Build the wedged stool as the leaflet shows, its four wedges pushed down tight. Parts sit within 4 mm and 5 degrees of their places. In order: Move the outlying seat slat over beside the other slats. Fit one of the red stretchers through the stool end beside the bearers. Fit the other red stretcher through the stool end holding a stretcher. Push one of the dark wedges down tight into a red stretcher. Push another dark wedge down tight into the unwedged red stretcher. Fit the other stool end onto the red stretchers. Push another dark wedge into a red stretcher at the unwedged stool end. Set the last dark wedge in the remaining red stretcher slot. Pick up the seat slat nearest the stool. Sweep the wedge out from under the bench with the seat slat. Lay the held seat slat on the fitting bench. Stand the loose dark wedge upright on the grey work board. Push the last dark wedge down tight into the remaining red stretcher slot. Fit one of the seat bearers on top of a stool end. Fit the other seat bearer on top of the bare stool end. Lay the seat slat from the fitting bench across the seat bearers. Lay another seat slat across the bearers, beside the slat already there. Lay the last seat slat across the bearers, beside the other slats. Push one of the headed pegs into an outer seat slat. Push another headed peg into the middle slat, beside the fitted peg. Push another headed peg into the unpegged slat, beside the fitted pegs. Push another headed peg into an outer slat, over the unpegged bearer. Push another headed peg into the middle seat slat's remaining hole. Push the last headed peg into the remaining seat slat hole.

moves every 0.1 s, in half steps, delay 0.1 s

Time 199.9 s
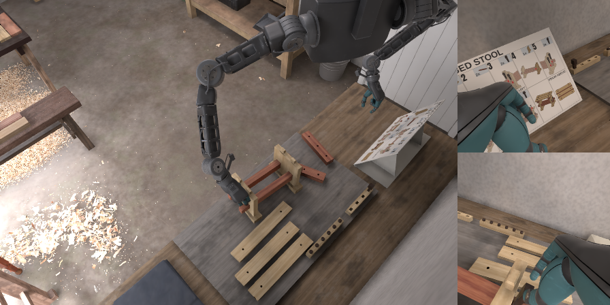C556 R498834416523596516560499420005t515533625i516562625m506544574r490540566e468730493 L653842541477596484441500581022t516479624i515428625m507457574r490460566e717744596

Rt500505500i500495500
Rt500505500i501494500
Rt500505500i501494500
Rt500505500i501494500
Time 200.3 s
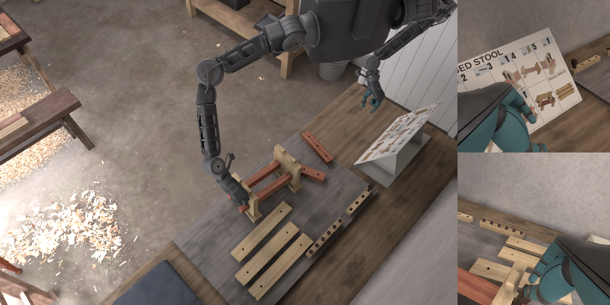C556 R498834416523596516560499420000t515538625i516556626m506544574r490540566e468730493 L653842541477596484441500581022t516479624i515428625m507457574r490460566e717744596

Rt500504499i500496499
Rt501514495i502487495m500500498r500500498
R498508502502502502500t502524490i504478490m500500497r500500497
R498518504t502516494i503485494m500500497r500500497
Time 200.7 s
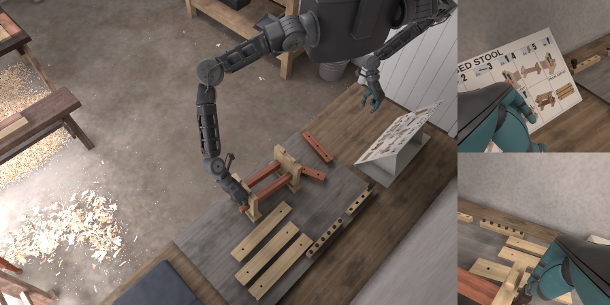C556 R498834416523596517559500420000t515543624i517552625m506544572r490540564e468730493 L653842541477596484441500581022t516479624i515428625m507457574r490460566e717744596

R500524504t501506498i501495498m500500497r500500497
R504524504t501503499i500497499m500500497r500500497
R504528506t501508497i500492497m500500497r500500497
R506534508t502518492i503481492m500500497r500501498e508520498
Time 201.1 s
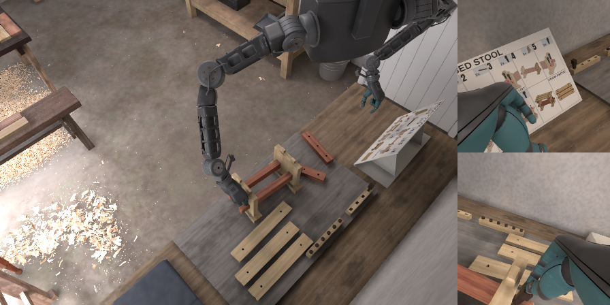C556 R498838416523596517559500419000t515543624i517553626m506544569r490540561e470734493 L652842540477596484441500581022t516479624i515428625m507457574r490460566e717744596

R506534508t503528486i505472485m500500497r500501498
R504532508m500500497r500501498
R504528508m500500497r500501497
R504526508
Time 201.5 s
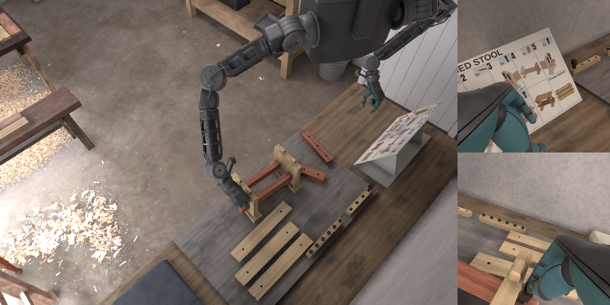C556 R499843417523596517559500419000t513544623i517552625m506544565r490541558e471738493 L653842540477596484441500581022t516479624i515428625m507457574r490460566e718744596

R502522508m500501498
R500520506r500501499
R500518506
R502520506
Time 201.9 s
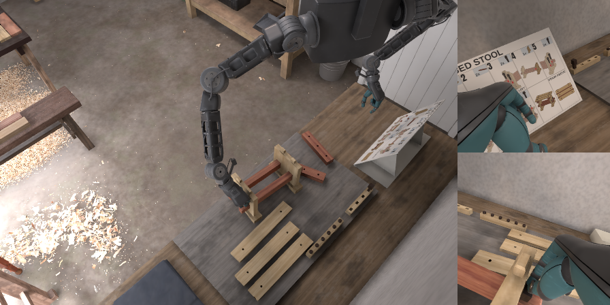C556 R499846417523596517559500419000t512545623i517552625m506545563r490543556e472740493 L653842541477596484441500581022t516479624i515428625m507457574r490460566e718744596

R502520506
R500518504
R500514504
hold
